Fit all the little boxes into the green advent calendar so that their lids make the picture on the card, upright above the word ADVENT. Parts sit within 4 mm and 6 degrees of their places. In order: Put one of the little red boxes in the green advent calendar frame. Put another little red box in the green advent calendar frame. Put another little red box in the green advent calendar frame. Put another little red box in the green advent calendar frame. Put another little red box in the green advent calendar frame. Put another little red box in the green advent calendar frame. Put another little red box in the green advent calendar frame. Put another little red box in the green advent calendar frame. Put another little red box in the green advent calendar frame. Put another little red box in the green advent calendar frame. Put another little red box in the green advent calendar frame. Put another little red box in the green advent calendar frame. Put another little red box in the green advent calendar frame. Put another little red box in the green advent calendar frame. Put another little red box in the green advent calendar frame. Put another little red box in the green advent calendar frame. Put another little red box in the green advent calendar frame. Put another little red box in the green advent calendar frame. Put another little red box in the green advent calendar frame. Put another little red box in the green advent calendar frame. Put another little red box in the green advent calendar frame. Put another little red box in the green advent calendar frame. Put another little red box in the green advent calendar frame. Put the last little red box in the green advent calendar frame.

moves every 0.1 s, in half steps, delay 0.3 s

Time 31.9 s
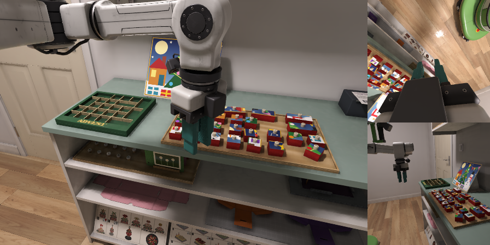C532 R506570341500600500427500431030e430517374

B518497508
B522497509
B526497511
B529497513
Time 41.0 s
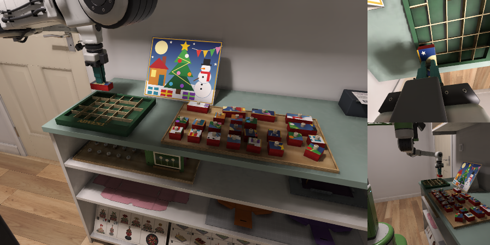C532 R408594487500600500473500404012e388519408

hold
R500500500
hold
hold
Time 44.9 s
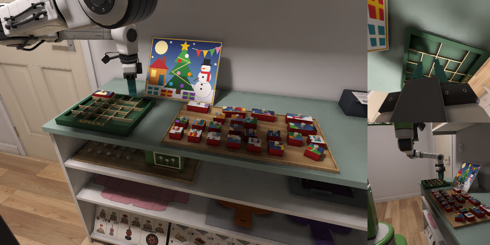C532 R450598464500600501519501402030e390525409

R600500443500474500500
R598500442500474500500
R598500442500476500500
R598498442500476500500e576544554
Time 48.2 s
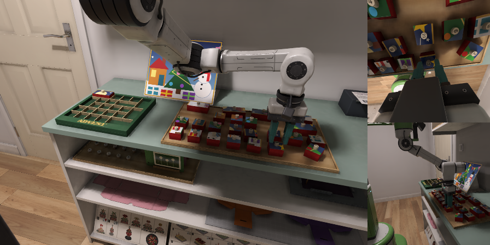C532 R571605391500600500598500478030e503554437

hold
hold
R500500500
hold
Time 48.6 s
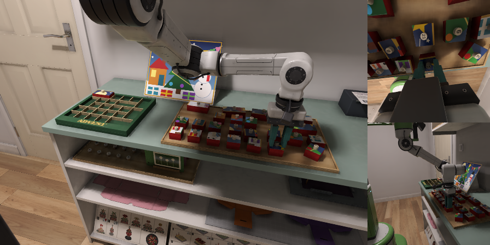C532 R571607391500600500598500479021e502555436

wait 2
R500484500
R500466500
R500452498e512474514
R498448502e513458522
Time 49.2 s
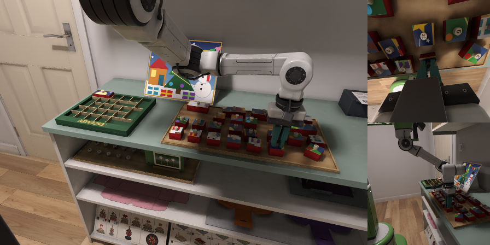C532 R571607391500600500598500479012e502555436

R485450508500502500500e502452529
R470460516e482460532
R449474532e456458541
R432486543e430466543
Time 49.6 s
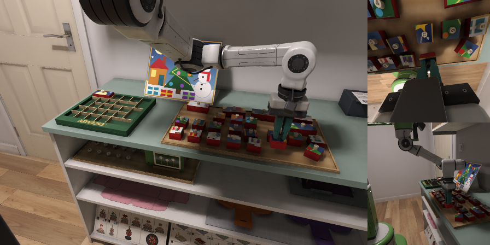C532 R571598391500600500598500479012e504550439

R417494551e404482536
R408498556500502502500e389492528
R405498560e382492521
R405500560e377488514
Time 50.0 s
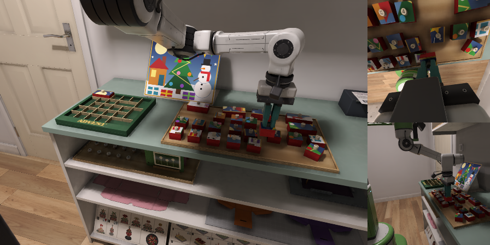C532 R561592397501600500598499478012e495541447

R406500558e376484506
R406500558e373480497
R406500558500502502500e375480487
R404498558e376476478
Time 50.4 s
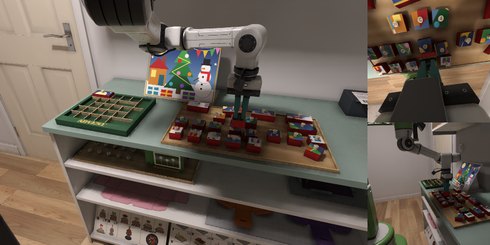C532 R541592410501600500597499477012e470539452

R403498560e375470469
R405500560500500500500e380468460
R406500558e387466453
R406500558500502500500e394474444
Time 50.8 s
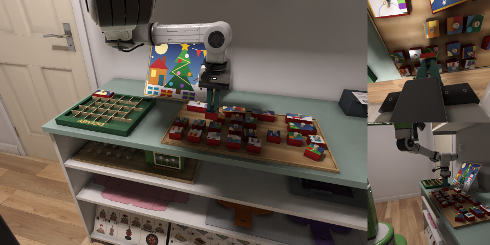C532 R521592423500600500597500476012e443535450

R405498560e402484435
R405500560
R406500558
R406500558
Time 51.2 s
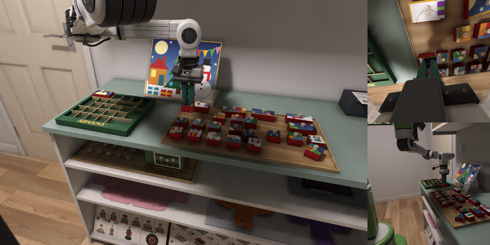C532 R501592435500600500597500475012e418528440

R406498558
R405498560500502502500e454472452
R405500560e463472459
R406500558e467480459
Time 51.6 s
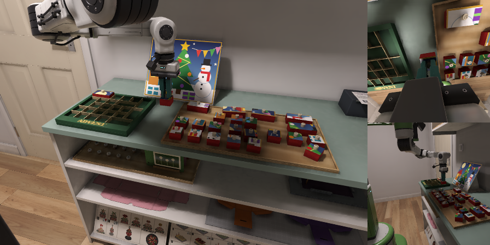C532 R480592448500600500597500475012e401524426

R406500558502500500500e473486462
R405498560e480484471
R405500560
R406502558500502500500
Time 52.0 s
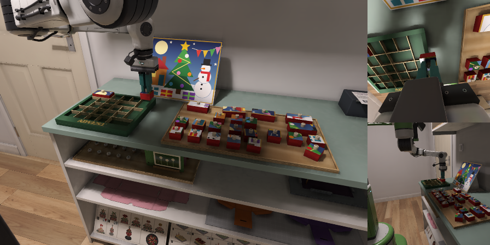C532 R460592461500600499597500474012e392519416

R412508553
R423510546
R441510537e501496504
R458508527e501496504
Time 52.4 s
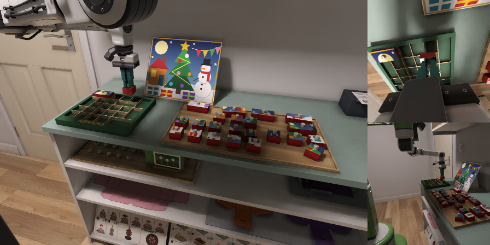C532 R440592474500600500596500473012e389517411

R476506517502502500500
R487506508
R494504503
hold
